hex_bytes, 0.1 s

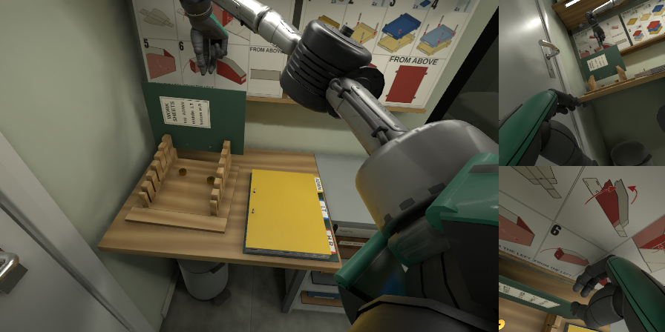R -109 191 629, -3 99 -10, 27 10 96, 13, tips 15 33 124, 24 61 125, 6 61 125, -10 40 66, -22 39 60. L -270 574 -64, 27 59 76, 18 75 -64, 96, tips 15 12 123, 21 -106 124, 4 -106 125, -13 -107 122, -28 -104 102. Base. Head -38 36. Camera 1354, 3 64 77, 100 -5 0

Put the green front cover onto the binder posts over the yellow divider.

88C7EB8937C87F978EDD1800800800800800800800800800800800800800800800800800800800800800000800800800800800800800800800800800800800800800800800800800800
